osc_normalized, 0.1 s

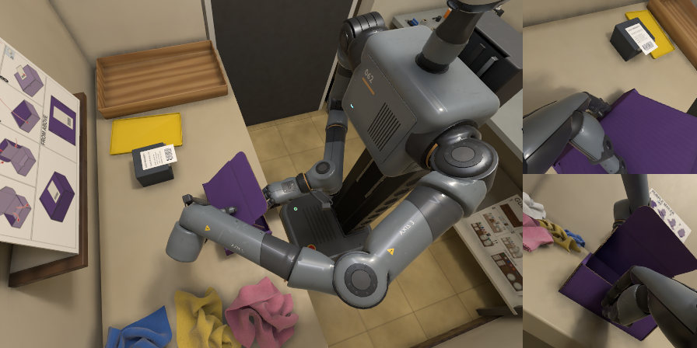R 405 46 45, 46 -3 -88, 88 -3 47, 0, tips 16 41 123, 24 53 125, 6 49 124, -13 52 121. L 556 43 109, -78 -35 -53, -63 33 71, 96, tips 16 18 118, 29 -105 124, 6 -106 125, -18 -106 121. Base. Camera 545 345 857, -17 -46 -87, -95 29 4

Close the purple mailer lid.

[0.007, 0.001, 0.000, 0.000, -0.002, -0.008, 1.00, 0.000, 0.000, 0.000, 0.000, 0.000, 0.000, 0.000, 0.000, 0.000, 0.000, 0.000, 0.000, 0.007, 0.000, -0.002, 0.002, -0.009, -0.006, -1.00, 0.000, 0.000, 0.000, 0.000, 0.000, 0.000, 0.000, 0.000, 0.000, 0.000, 0.000, 0.000, 0.000, 0.000, 0.000]
